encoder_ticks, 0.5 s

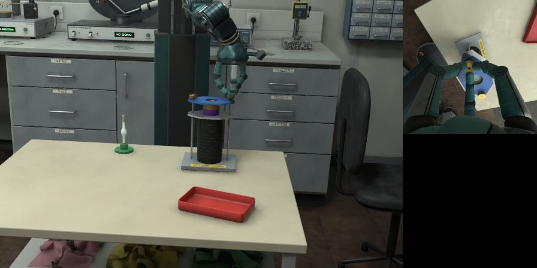R joints -5 45 51 38 -111 74, 573 104 245, 1 -1 -100, 51 -86 1, 14, tips 0 -15 152, 13 7 153, -13 8 152. Torso joints 774. Base. Camera 2146 -159 602, -95 11 -30, 10 99 3
1993,2560,2632,2480,785,2885,14,0,-15,152,13,7,153,-13,8,152,774,0,0,2048

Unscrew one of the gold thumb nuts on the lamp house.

1980,2382,2980,2378,1099,3586,14,0,-15,153,14,8,153,-14,8,153,774,0,0,2048
